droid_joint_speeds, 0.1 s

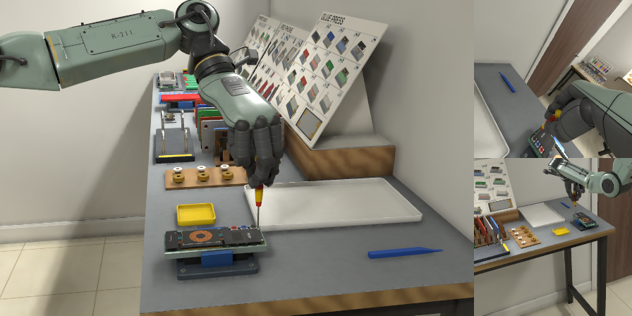R joints 6 23 77 -43 -92 80, 637 -206 134, 3 -11 -99, -1 -99 11, 1, tips 22 45 148, 31 67 150, 8 63 149, -13 51 70. Torso joints 824. Base. Camera 245 -787 425, 49 80 -35, 85 -52 0

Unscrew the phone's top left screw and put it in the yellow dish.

[0.22, -0.38, 0.55, 0.50, 0.74, -1.30, 1.00, 0.000, 0.000, 0.000, 0.000, 0.000, 0.000, 0.000, 0.000, 0.000, 0.000, 0.000, 0.000, 0.000, 0.000, 0.000, 0.00]
